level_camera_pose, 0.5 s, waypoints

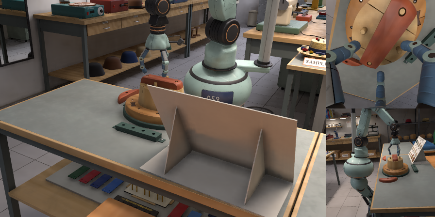R -13 397 1320, 2 100 3, -50 3 -87, 84, tips 0 -50 147, 43 25 147, -43 25 147. Base. Camera 591, 1 39 92, 100 -2 0
R497599580502600503450503413084t500500500i500500500m500500500 B500500500

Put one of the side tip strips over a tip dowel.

R537599570499600499451499413084
